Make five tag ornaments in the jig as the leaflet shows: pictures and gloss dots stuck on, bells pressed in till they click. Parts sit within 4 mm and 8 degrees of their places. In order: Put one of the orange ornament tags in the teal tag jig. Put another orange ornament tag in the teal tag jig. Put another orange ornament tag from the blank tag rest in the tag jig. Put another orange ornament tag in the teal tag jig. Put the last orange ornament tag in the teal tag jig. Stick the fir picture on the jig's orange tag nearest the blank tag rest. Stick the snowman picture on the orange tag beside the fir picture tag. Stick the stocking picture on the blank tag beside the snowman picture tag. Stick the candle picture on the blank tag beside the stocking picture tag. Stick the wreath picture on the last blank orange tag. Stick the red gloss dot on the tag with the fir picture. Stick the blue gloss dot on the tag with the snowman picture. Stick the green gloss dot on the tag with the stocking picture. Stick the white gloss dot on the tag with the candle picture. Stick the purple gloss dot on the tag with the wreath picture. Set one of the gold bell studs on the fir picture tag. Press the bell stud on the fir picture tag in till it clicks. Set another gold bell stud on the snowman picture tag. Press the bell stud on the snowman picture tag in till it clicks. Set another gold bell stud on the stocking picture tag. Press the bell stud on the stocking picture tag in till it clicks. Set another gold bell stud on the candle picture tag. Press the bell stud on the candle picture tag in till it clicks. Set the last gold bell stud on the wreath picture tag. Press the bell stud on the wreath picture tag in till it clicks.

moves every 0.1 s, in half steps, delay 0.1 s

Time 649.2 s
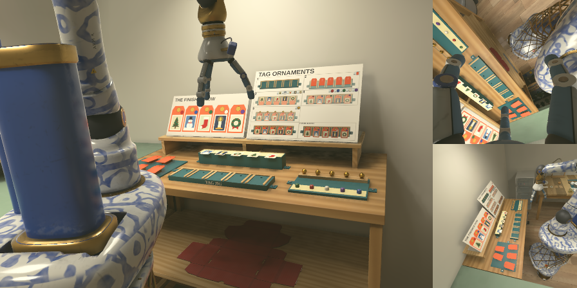C514 R505520459500600500400500507142t500418647i571541647m429541647e444449405

hold
B498500495
B494501483
B488503467
B482505451
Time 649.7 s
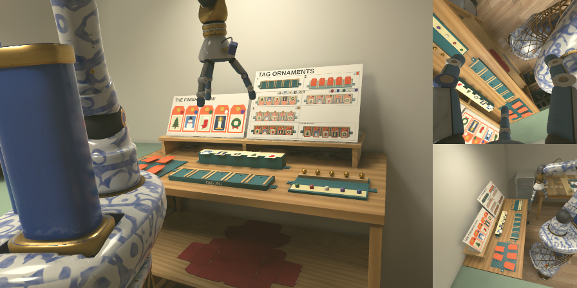C514 R506520453500600500401500512142t500418647i571541647m429541647e442449402

B477506439
B475507432
B474507430
B475507434
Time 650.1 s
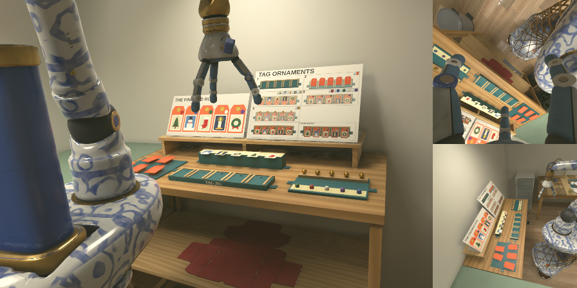C514 R506520428500600500405500531142t500418647i571541647m429541647e434449390

B478506440
B482505450
B487503464
B493501481
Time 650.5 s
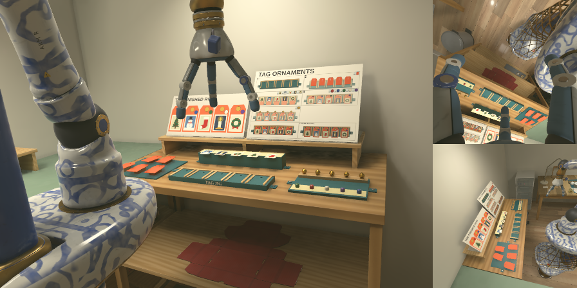C514 R502520409500600500411500545142t500418647i571541647m429541647e425449382

hold
hold
hold
hold
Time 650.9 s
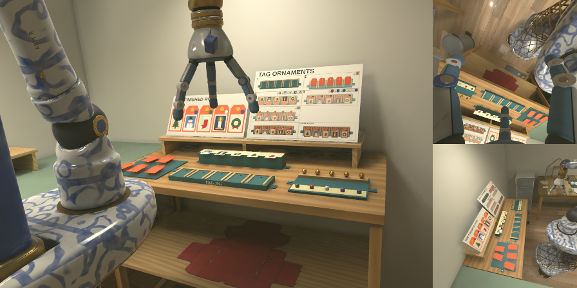C514 R502520408500600500411500546142t500418647i571541647m429541647e425449382

hold
hold
R487510523502502500500t500503500i497499500m503498500
R474522551504504499500t500509500i493496500m507496500
R462532573504506499500t500512500i490494500m510494500
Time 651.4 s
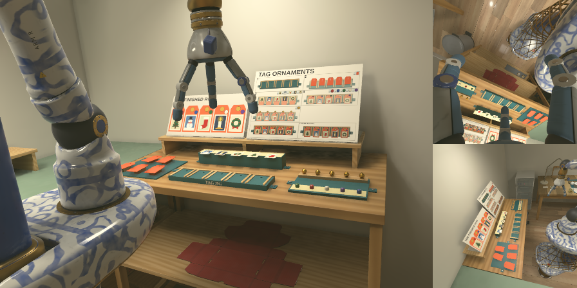C514 R500521411501600501412500547142t500420647i569540647m431540647e424449382

R455540587506508499500t500510500i491494500m509495500
R451544594508508498500t500507500i491495500m509495500
R449542595508508500500t500506500i491495500m509495500
R451542594508508500500t500505500i491495500m509495500
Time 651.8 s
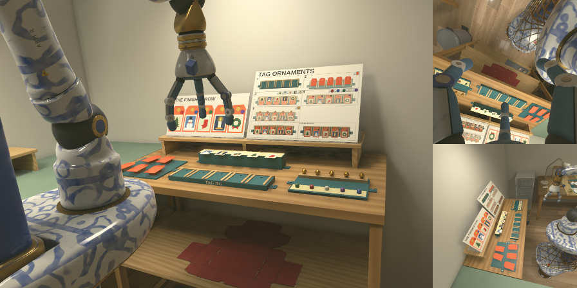C514 R491530430502600504414499551116t500433647i557533647m443533647e423448385

R451542594508508500500t500506500i491495500m509495500
R449542595508508500500t500507500i491495500m509495500
R451542594510508500500t500508500i491495500m509495500
R451542594510508500500t500508500i490494500m510494500
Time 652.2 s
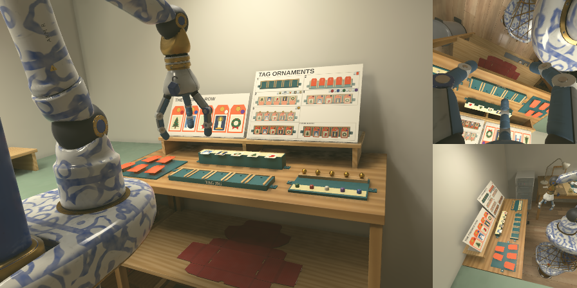C514 R480539450502600509418497557094t500441647i546527647m454526647e427445392

R451542596508508498500t500508500i491494500m509494500
R451542596508508498500t500508500i496497500m504498500
R451542596510508500500t500508500i496498500m504498500
R451542594510508500500t500502499i498499499m502499499
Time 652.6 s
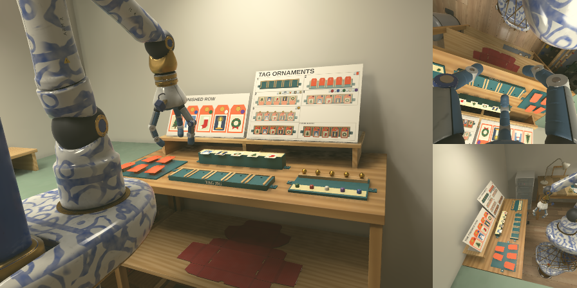C514 R470548471504599513421495561074t500452647i537521647m463521647e431442407

R451542594510508500500t500512498i482490495m518489495
R449542597508508500500t500502500i499500500m501499500
R449542597508506500500t500502500i501501500m499501500
R451542596510506500500t500500501i508504502m492505502
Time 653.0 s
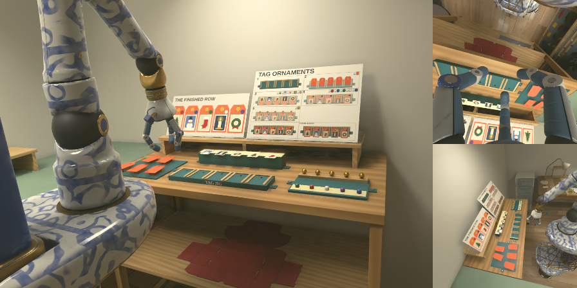C514 R459558491506598517425493566057t500459646i529517646m471517646e432442427

R451542594510508500500
R449542597510508498500
R449540597508508498500i501501500
R449542597508508500500
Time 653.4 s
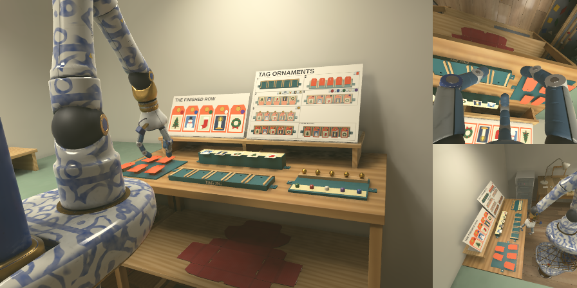C514 R449567511508597522429490570065t500460647i535520647m465520647e429446447

R451542596510508500500
R451542596510506498500
R451540594508506498500
R458534581508506500500
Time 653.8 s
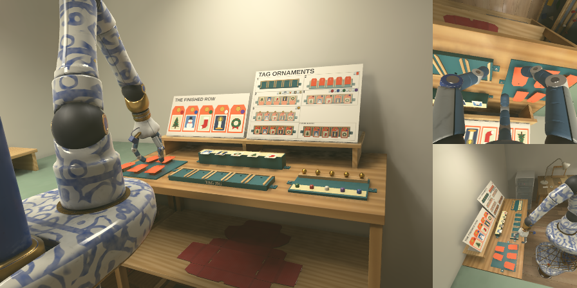C514 R438576531510596526433487573065t500460647i535520647m465520647e422455465

R470526562506504501500
R483514534504502499500
hold
hold
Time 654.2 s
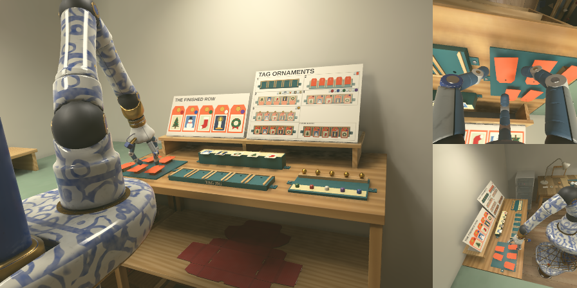C514 R433581542511595528435485575065t500460647i535520647m465520647e418460471

hold
R502520500
R500540498
R500542498
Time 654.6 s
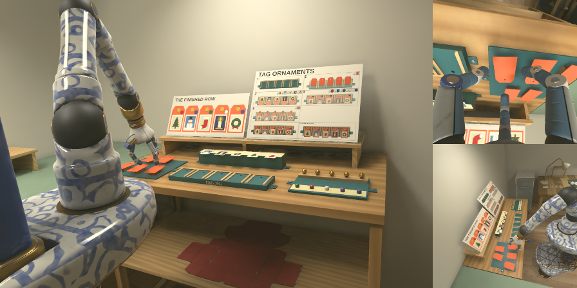C514 R433584542511595529435485575065t500460647i535520647m465520647e418462473

R500532498
R502516500
R500506500
R500500500
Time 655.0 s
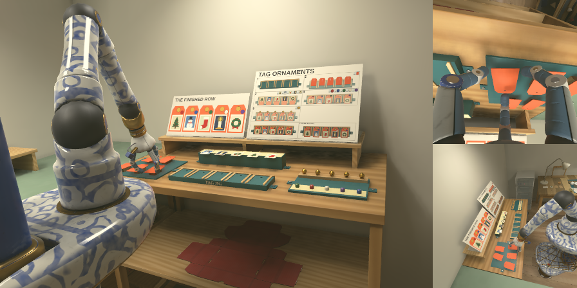C514 R433590542511595529435485575065t500460647i535520647m465520647e418464476

hold
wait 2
Rt500506500i495497500m505497500
Rt500512500i490494500m510494500
Rt500512500i489494500m511494500
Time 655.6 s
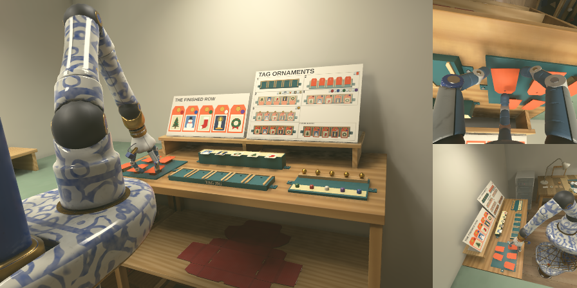C514 R433590542511595529435485575055t500466647i531518647m469518647e418464476

Rt500503499i497498499m503498499
Rt500505498i493496498m507496498
Rt500506498i492495497m507496497
hold
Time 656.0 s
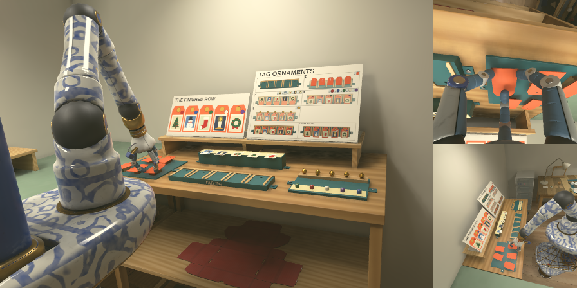C514 R433590542511595529435485575040t500471646i525517646m478513645e418464476

hold
hold
R500498500
R500496500
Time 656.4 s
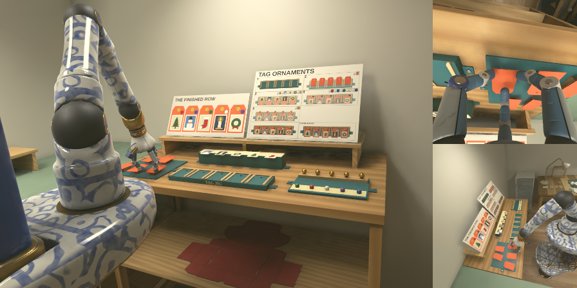C514 R433589542511595529435485575037t500472646i524517646m481511644e418464476

R502482498
R506468491
R522472467498502500500
R539486443496504501500
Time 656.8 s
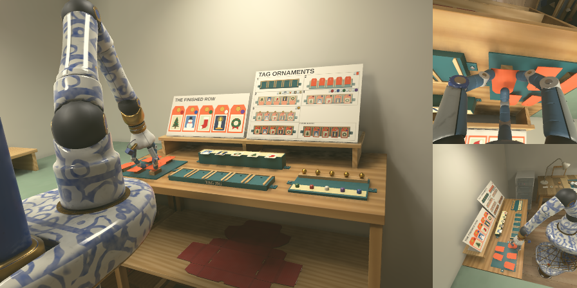C514 R435585539511595528436485575037t500472646i524517646m481511644e419460472

R549496424494506499500
R552500417492506500500
R552500417492506500500
R552502419492506500500
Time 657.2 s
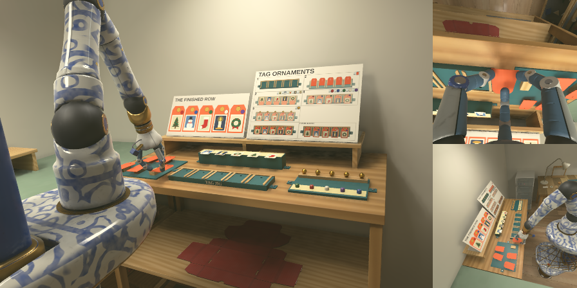C514 R446584522512596524439489578037t500472646i524517646m481511644e426455465

R543504432
R530506449
R517504474498500500500
hold
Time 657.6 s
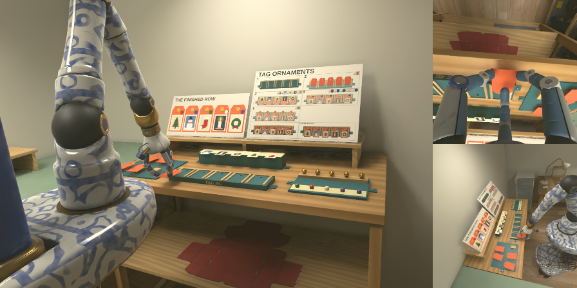C514 R453585510512597521440490579037t500472646i524517646m481511644e431452461

R500500500
hold
R500502500
R503516505
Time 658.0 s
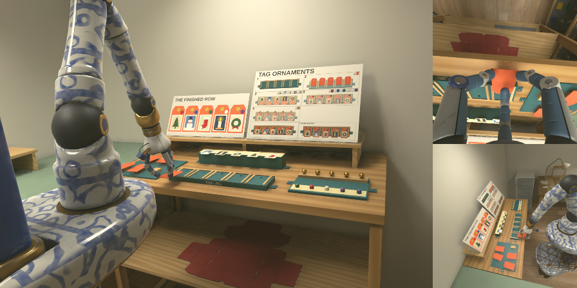C514 R453585510512597521440491579037t500472646i524517646m481511644e431453461

R504528511500498502500
R511522524
R519508533
R520500539
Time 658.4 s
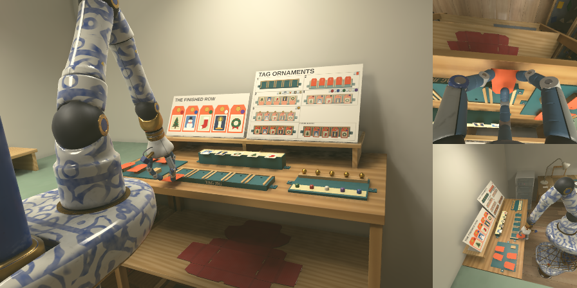C514 R455590515511597521439490579037t500472646i524517646m481511644e435456467

R521498541
R518500535e501512516
R516500529
R513500524
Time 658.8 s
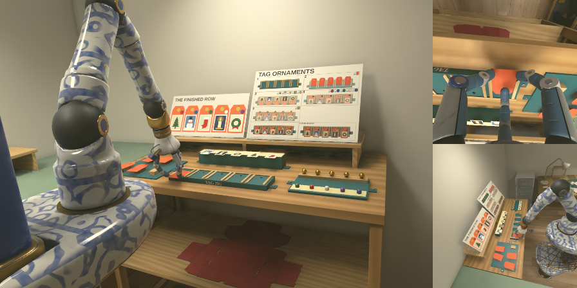C514 R459590523511597521439490579037t500472646i524517646m481511644e436459470

R513500522
R507498513
hold
R500500502
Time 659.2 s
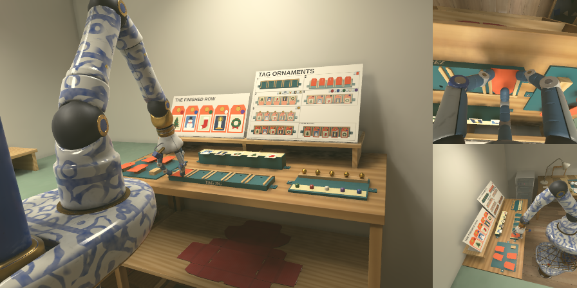C514 R460589525511597521439490579038t500471646i524517646m481511644e437460471

hold
Rt500505498
R501498504t500501499i499496499m496502501
Rt500494500i506500500m489506502
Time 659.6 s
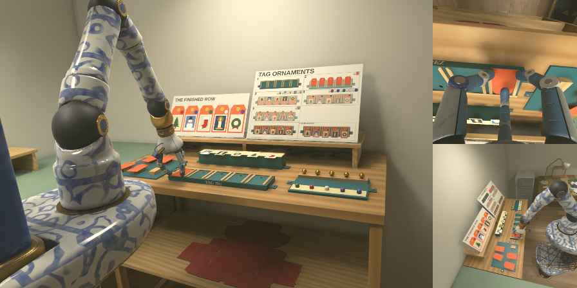C514 R460589525511597521440490579038t500470646i524516646m481511644e437460471

R503500505t500490500i510504500m485509502
Rt500490500i511505501m488507502
R502500502t500494500i508504501
R500500502
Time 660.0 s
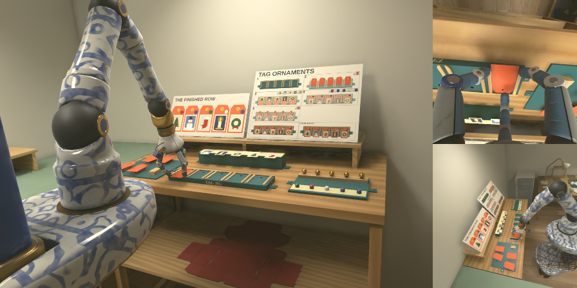C514 R461589526511597521439490579063t500460646i534520647m466519647e437460472

R500500502i501501500
hold
hold
R499478504
R495458513
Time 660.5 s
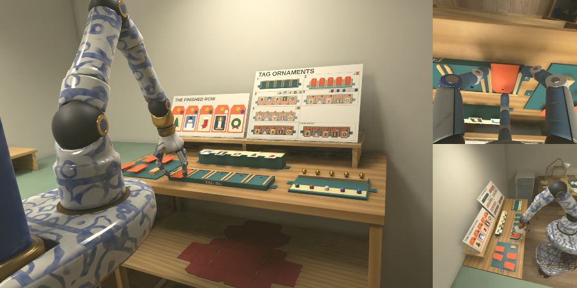C514 R461589527511597521439490579065t500460646i535520647m466520647e437460471

R478464541502502500500
R462480573504504499500
R455492594504504499500
R455494594504504499500
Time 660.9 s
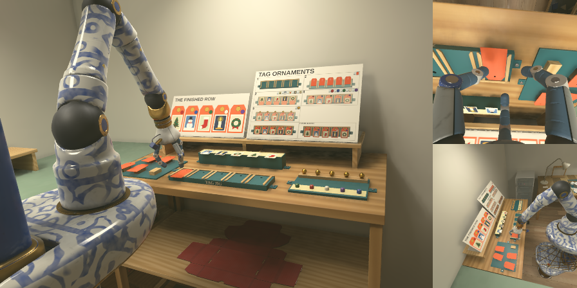C514 R456583538512597522441489580065t500460646i535520647m466520647e430462474

R453494594506506499500
R451494596506506499500
R451496596506504499500
R456496591506504499500
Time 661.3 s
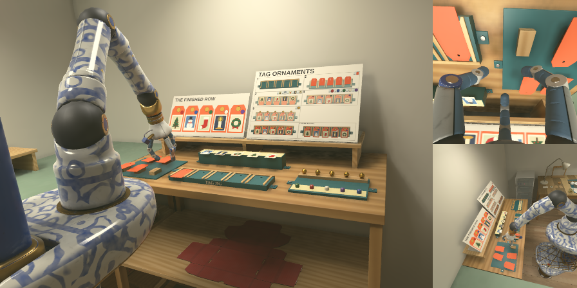C514 R445582558513596524444487582065t500460646i535520647m466520647e423471483

R463496575506504499500
R471496557
R484498530
R496498511
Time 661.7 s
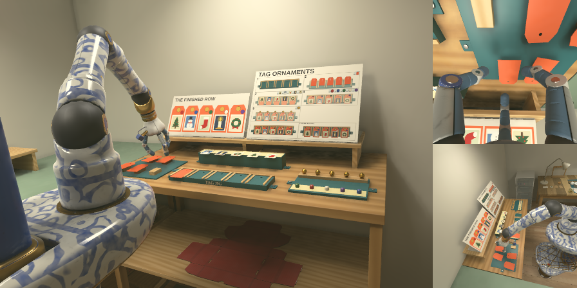C514 R438581573515595526446486583065t500460646i535520647m466520647e419479488

hold
hold
R500522498
R500544498
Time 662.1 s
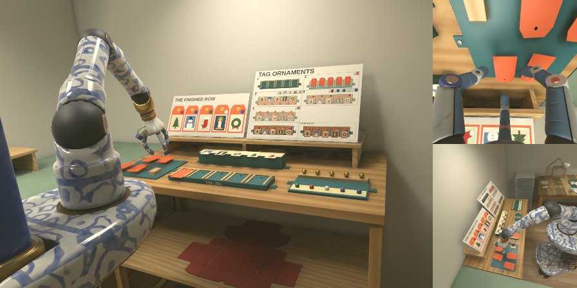C514 R438581574515595527446485583065t500460646i535520647m466520647e419479489

R500544498
R500532498
R500516500
R500506500
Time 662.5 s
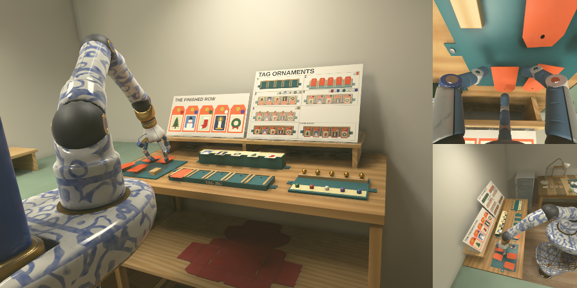C514 R438590573515595527446485583065t500460646i535520647m466520647e419483491

hold
hold
Rt500502500i498498500m503499500
Rt500508500i493496500m507496500
Rt500512500i490494500m511494500
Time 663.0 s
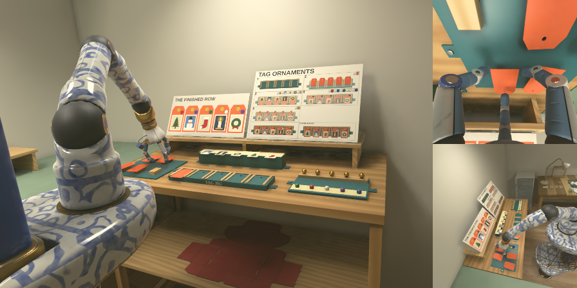C514 R438590574515595527446485583062t500461646i534520647m467519647e419483491

Rt500508500m506496500
Rt500503499i495497498m505497498
Rt500507498i491495497m509494497
Rt500507498
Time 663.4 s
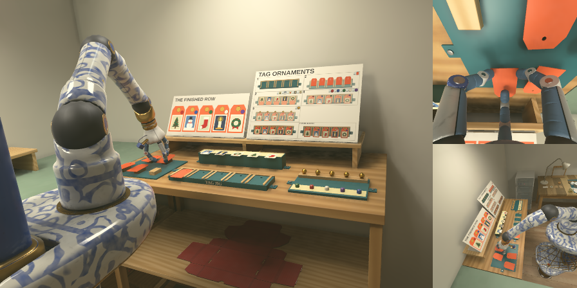C514 R438590574515595527446485583043t500470646i526515646m476514646e419483491

hold
hold
Rm501500500
hold
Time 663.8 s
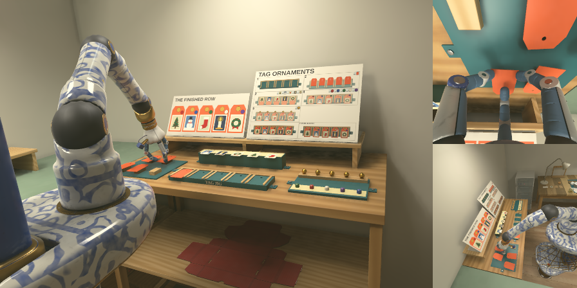C514 R438590574515595527446485583036t500471646i523517646m483510644e419483491

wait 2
R502494500
R503480495
R505466487500498500500
R519472457
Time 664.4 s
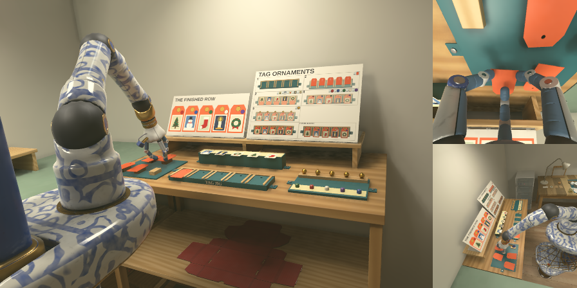C514 R438586572514595527445485582036t500471646i523517646m483510644e420480489

R533488425498498500500
R543498405496498501500
R544500399496498501500
R546500398494498501500
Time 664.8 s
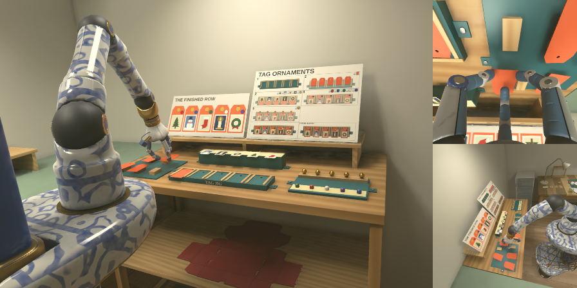C514 R447585554514596526444486582036t500471646i523517646m483510644e425468480

R544500399494496499500
R546502398
R544502401494498501500
R546500398494498501500
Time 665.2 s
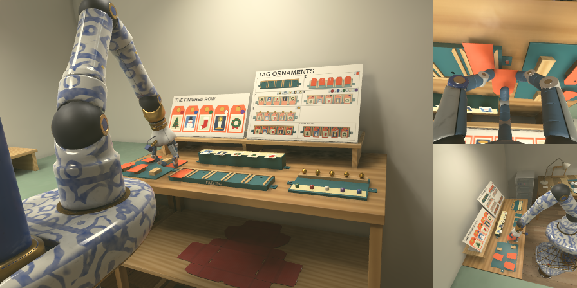C514 R456585532513596524442488581036t500471646i523517646m483510644e432459471

R546500400494498501500
R544502401494498501500
R543502403496498499500
R536504419
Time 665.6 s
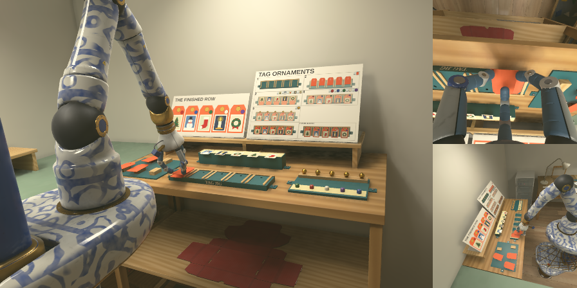C514 R466585511513597522441490580036t500471646i523517646m483510644e441453461

R527504437498500500500
R515504466
hold
R500500500
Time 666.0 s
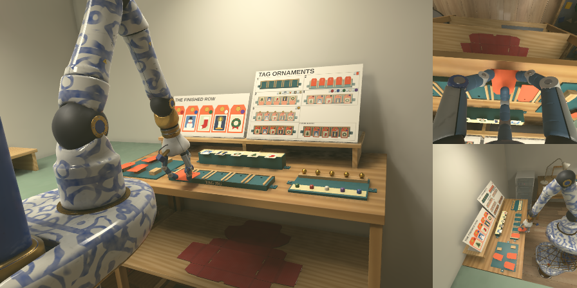C514 R469586502512597521441490580036t500471646i523517646m483510644e444452457

hold
R502502500498500500500
R503514505
R506524511497500503500
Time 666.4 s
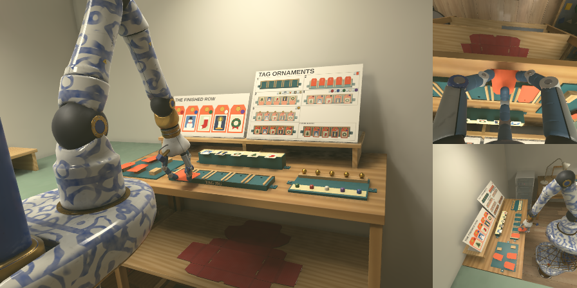C514 R469587503512597520441491580036t500471646i523517646m483510644e445453458

R513518524
R519506533
R520500539
R520500539
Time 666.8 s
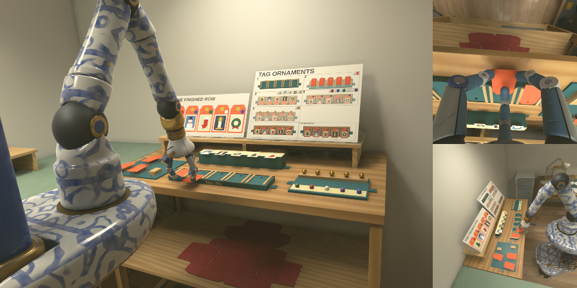C514 R473589509511598519441491580036t500471646i523517646m483510644e448456463

R517500533e498512519
R514500528e497510517
R512500526e501508512
R513498522e504508509
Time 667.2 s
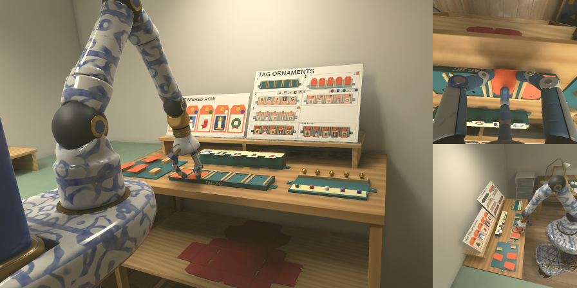C514 R476589515511598519441491580036t500471646i523517646m483510644e449459466

R507500513e503504505
Re500502502
hold
hold
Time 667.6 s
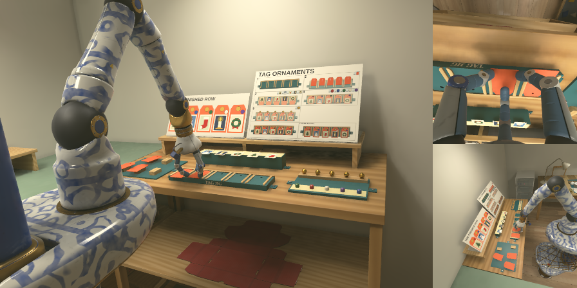C514 R477589517511598519441491580036t500471646i523517646m483510644e449459467

R503500503
Rt500502499i499496499m496502501
R503498505t500494500i506500500m488507502
Rt500490500i511504500m483510502
R503500503t500490501i510505501
Ri509505501
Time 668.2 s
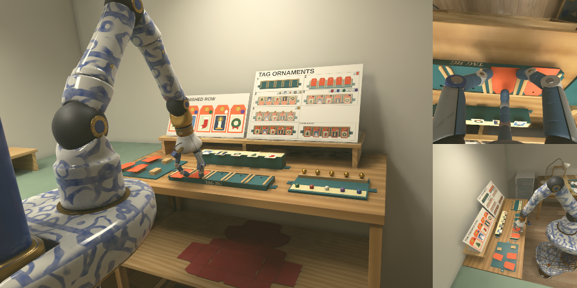C514 R478589518511598519441491580055t500463646i531518646m471517646e449460467

R500500502t500498500i503502500
hold
hold
hold
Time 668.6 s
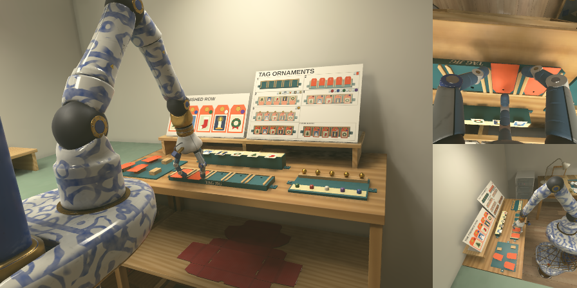C514 R478589518511598519441491580065t500460647i535521646m466520646e449460467

R496478501
R489460504
R461466519502500500500
R432482535
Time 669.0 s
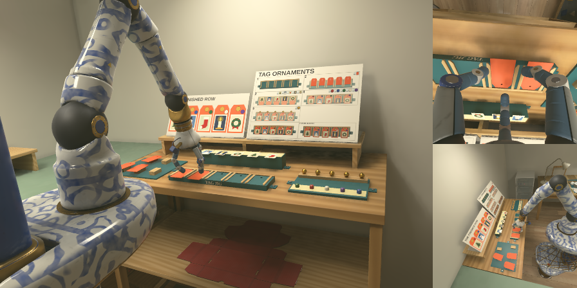C514 R474584520511597520441491580065t500460647i535521646m466520646e445457465

R413492545504500499500
R410494546
R409496544504500499500
R408498546504500499500
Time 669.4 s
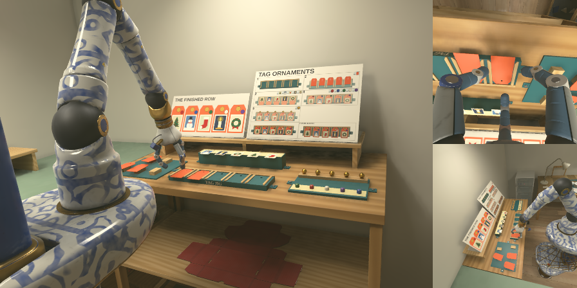C514 R455582529512597522441489580065t500460647i535521646m466520646e432457468

R408498546504500499500
R408496546506498499500
R410496546
R410496546504500501500
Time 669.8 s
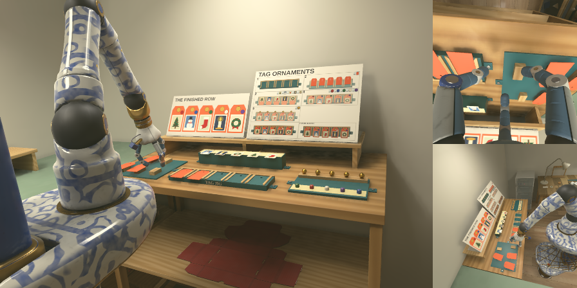C514 R435582540513596525440488579065t500460647i535521646m466520646e419460471

R410498546504500501500
R411496543506500501500
R428496536
R446498526
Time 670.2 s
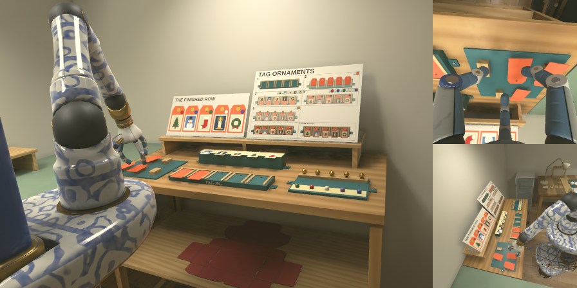C514 R417581549513595527440485579065t500460647i535521646m466520646e408464473

R472500514502500500500
R491500504
hold
hold
